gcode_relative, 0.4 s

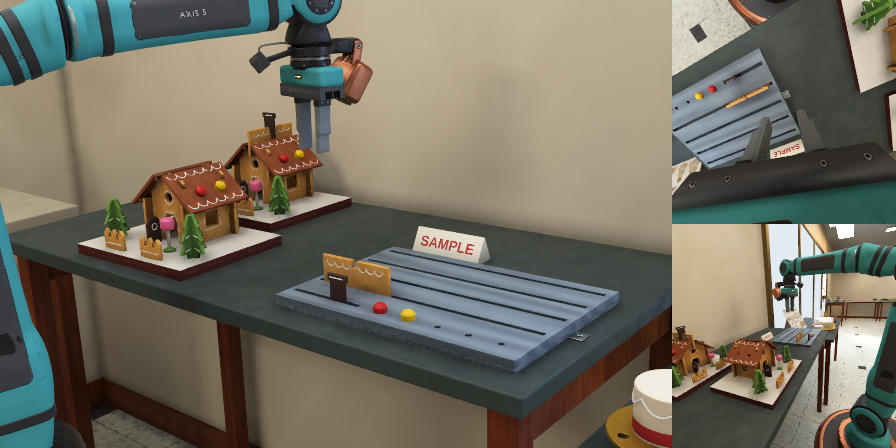R 530 -63 229, -1 1 -100, -2 100 1, 36. Camera -232 -1210 474, 55 79 -27, 81 -58 -4

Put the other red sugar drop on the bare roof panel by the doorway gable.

G91 G1 X-15.4 Y-83.3 Z-48.0 A0.3 B0.1 C5.6 S36.4
